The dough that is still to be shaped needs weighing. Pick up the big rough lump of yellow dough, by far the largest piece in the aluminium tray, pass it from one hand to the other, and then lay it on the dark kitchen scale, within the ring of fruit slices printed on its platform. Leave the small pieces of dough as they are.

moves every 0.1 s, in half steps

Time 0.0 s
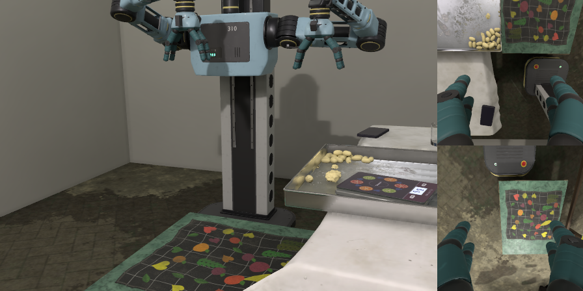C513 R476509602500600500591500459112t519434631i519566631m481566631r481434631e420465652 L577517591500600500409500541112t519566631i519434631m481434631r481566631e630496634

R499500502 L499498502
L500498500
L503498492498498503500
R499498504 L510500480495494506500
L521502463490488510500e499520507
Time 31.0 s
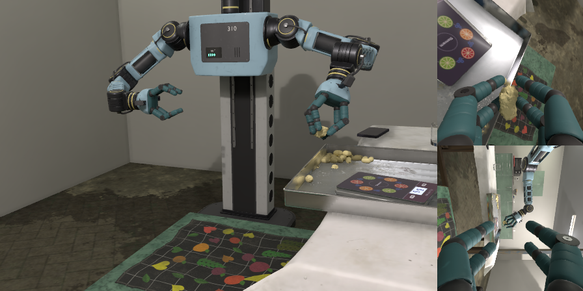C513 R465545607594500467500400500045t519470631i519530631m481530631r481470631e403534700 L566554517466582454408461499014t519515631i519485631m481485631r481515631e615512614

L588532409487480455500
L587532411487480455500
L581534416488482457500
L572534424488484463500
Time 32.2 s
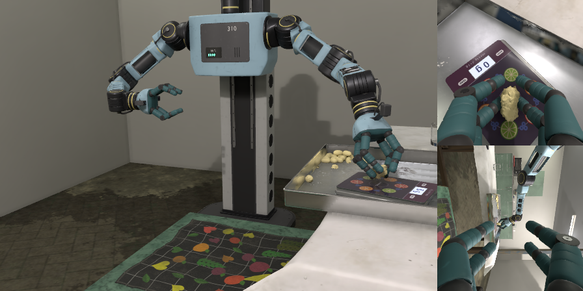C513 R465545607594500467500400500045t519470631i519530631m481530631r481470631e403534700 L592572490509581442401499484015t519515631i519485631m481485631r481515631e592519598

L497506500
Lr500499500
Lm500501500
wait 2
Lm500501500
hold
L500496503
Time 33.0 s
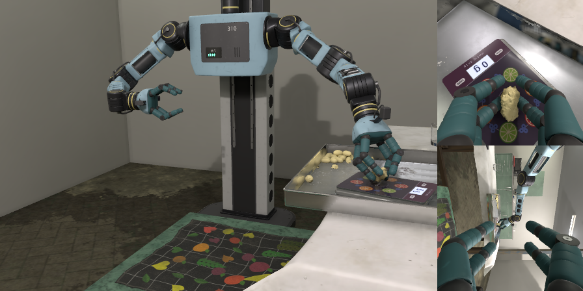C513 R465545607594500467500400500045t519470631i519530631m481530631r481470631e403534700 L592573490509581442401499484015t519515631i519485631m481485631r481515631e592519598

hold
hold
Lt500512500i500488500m500487500r500512500
Lt500523500i500477500m500473499r500526499
Lm500476499r500523499
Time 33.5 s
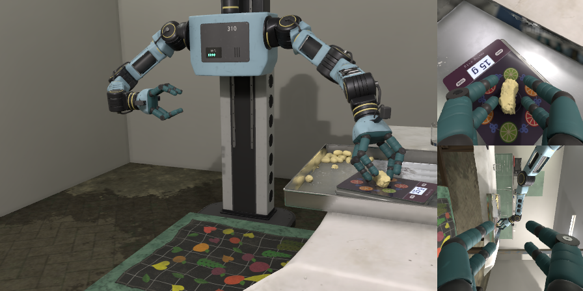C513 R465545607594500467500400500045t519470631i519530631m481530631r481470631e403534700 L592573490509581442401499484044t519531631i519471632m481469631r481531632e592519598

Lm500487500r500513500
Lm500497500r500504500
hold
L500494503
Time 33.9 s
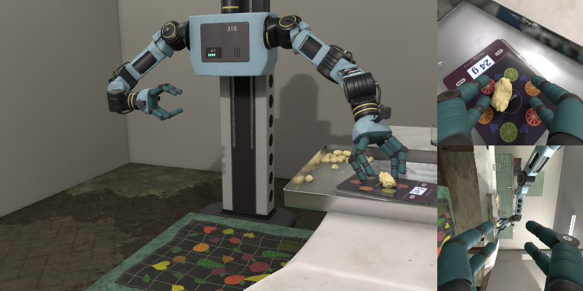C513 R465545607594500467500400500045t519470631i519530631m481530631r481470631e403534700 L592573490509581442401499484060t519538631i519462631m481462631r481538631e592519598

L500490503
L499480504
L498468506
L496452515
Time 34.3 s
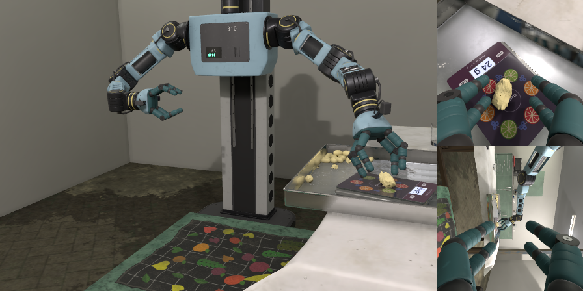C513 R465545607594500467500400500045t519470631i519530631m481530631r481470631e403534700 L592570491509581442401500484060t519538631i519462631m481462631r481538631e593518599

L495438526
L495424539e559480525
L494418551e567472532
L491420557
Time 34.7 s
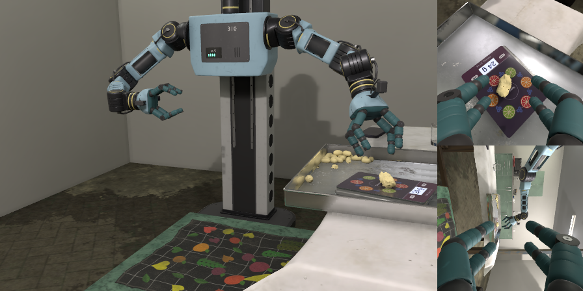C513 R465545607595500467500400500045t519470631i519530631m481530631r481470631e403534700 L591559495509581442401500484060t519538631i519462631m481462631r481538631e602516603

L490430558
L491444551
L493460538
L496474525
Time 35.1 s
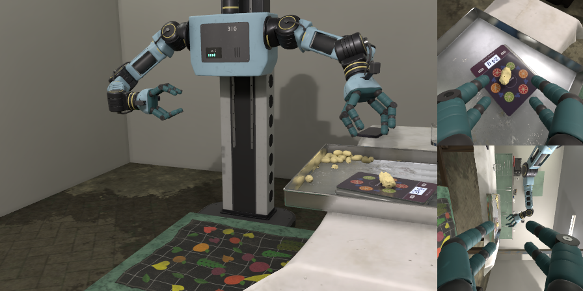C513 R465545607594500467500400500045t519470631i519530631m481530631r481470631e403534700 L590549504509581442401500484060t519538631i519462631m481462631r481538631e610511608

hold
hold
hold
hold
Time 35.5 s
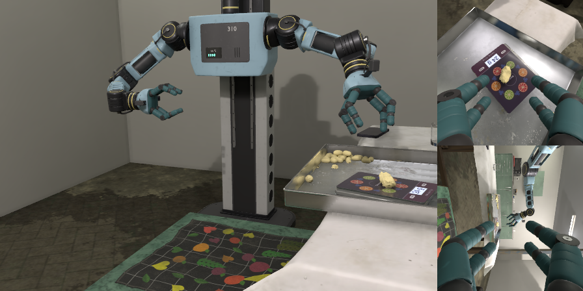C513 R465545607594500467500400500045t519470631i519530631m481530631r481470631e403534700 L590548505509581442401499484060t519538631i519462631m481462631r481538631e612510609

hold
hold
hold
hold
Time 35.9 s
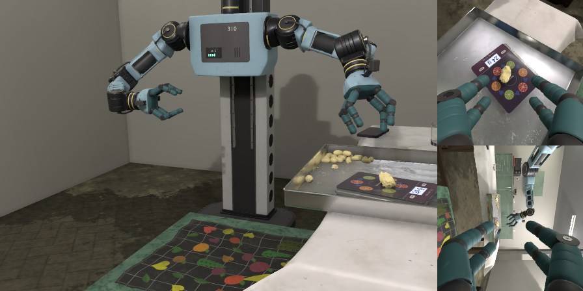C513 R465545607594500467500400500045t519470631i519530631m481530631r481470631e403534700 L590548505509581442401499484060t519538631i519462631m481462631r481538631e612510609

hold
hold
hold
hold
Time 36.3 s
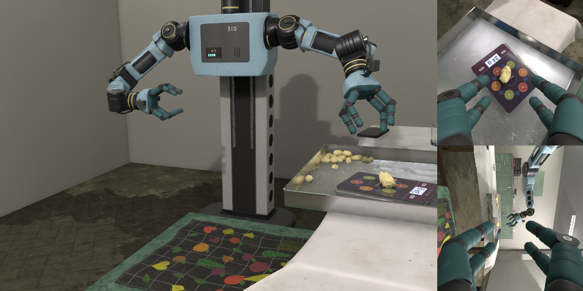C513 R465545607594500467500400500045t519470631i519530631m481530631r481470631e403534700 L590548505509581442401499484060t519538631i519462631m481462631r481538631e611510609

done
